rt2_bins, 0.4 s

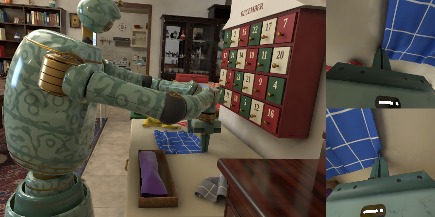R 629 -33 763, 2 0 -100, 100 4 2, 3. L 622 196 764, 2 -1 -100, -100 0 -2, 2. Base. Camera 342 -908 1118, 12 97 -21, 99 -11 6

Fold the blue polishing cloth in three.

0 121 127 151 128 119 123 242 118 128 153 128 120 128 243 128 128 128
